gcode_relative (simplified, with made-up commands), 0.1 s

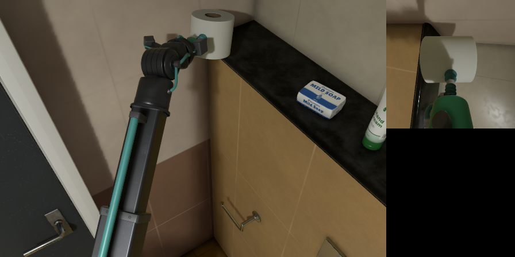R 726 -620 1498, 59 -77 -25, 34 -5 94, 0. Camera 25 -311 1996, 64 -24 -73, -41 -91 -6

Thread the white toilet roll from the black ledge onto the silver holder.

G91 G1 X2.8 Y11.9 Z-16.8 A2.6 B2.9 C-0.5 S0.0
